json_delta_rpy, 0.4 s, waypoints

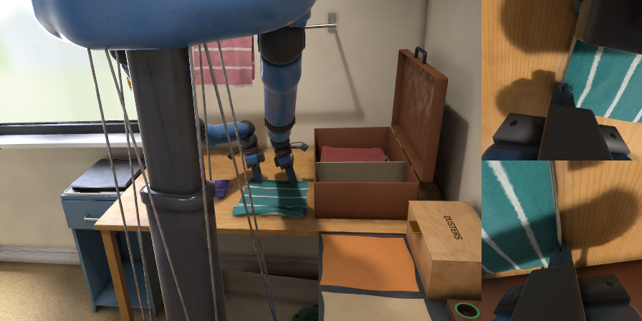R 593 -90 777, 4 -25 -97, 98 22 -2, 2. L 573 50 776, 2 -19 -98, -98 -21 2, 3. Base. Camera -895 -507 1516, 85 37 -38, 37 -93 -8

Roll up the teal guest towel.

{"right": {"position": {"x": 12.2, "y": 3.4, "z": 11.0}, "rotation": {"roll": 0.6, "pitch": -3.4, "yaw": -0.5}, "grip": 0.04}, "left": {"position": {"x": 10.5, "y": 3.4, "z": 12.1}, "rotation": {"roll": 0.5, "pitch": -3.4, "yaw": 0.0}, "grip": 0.04}, "base": {"forward": -0.4, "left": 0.0, "turn_left": 0.0}}
